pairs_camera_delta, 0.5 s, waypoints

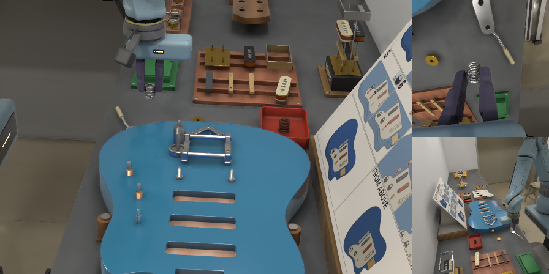R -104 -91 1166, -4 87 50, -100 -5 1, 18. Base. Camera 583, 4 -86 -50

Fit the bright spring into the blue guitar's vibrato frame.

position x=+30 y=+2 z=-106 rotation rx=+0.0 ry=-0.1 rz=+0.1 grip=-6 | base forward=+0 left=+0 turn_left=+0.0
